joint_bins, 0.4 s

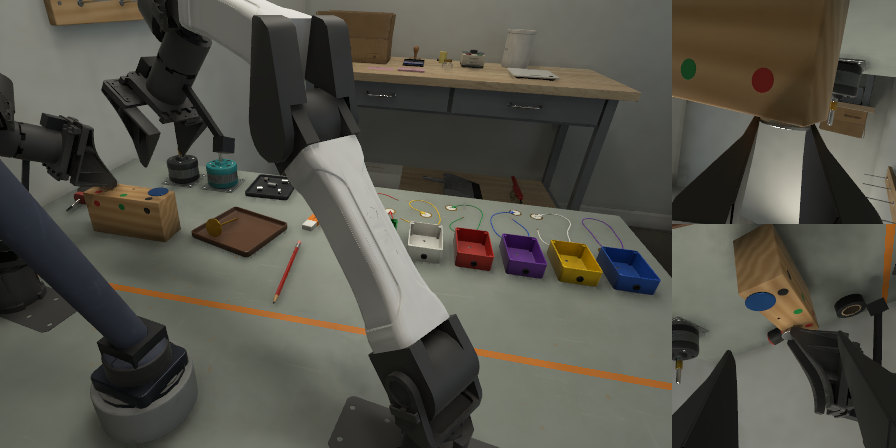R joints 62 46 33 68 74 -17, 276 188 970, 0 59 -81, -99 8 6, 75. L joints -44 -46 157 25 36 -41, 283 346 892, 86 -30 -42, 34 94 2, 34. Camera -208 -288 1201, 82 30 -49, 37 -93 4

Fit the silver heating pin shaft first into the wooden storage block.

128 128 128 128 128 128 255 128 129 128 128 128 128 171
